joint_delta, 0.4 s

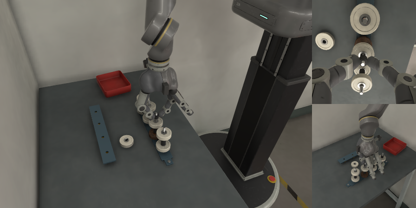R joints 16 56 32 117 -75 33 -121, 504 100 112, 0 0 -100, -100 0 0, 11, tips 0 -19 176, 30 107 171, 0 15 177, -30 107 171. Torso joints 949. Base. Camera 725 641 629, -29 -72 -63, -94 35 2

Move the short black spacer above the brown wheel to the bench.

R539455562509549563448490t500509496i500494502m500488495r500502499 T502 B500500500
